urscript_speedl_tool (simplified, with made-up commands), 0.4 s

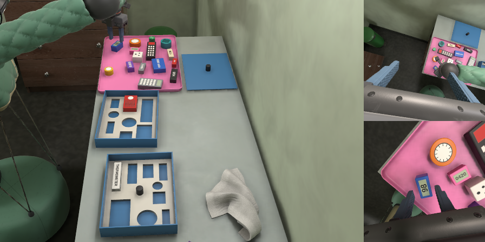R -289 903 1658, 0 100 0, 90 0 -44, 46. L -329 488 1804, 43 90 6, 14 0 -99, 110. Base. Camera 966, 1 65 76, 100 -2 0

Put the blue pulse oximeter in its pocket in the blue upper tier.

right: speedl(in_tool([0.000, -0.001, 0.022, 0.00, -0.01, 0.00]), a=5)
right: rq_move(148)
left: speedl(in_tool([-0.001, -0.001, 0.000, 0.00, 0.00, 0.00]), a=5)
left: rq_move(0)
set_base([0.000, 0.000, 0.000])
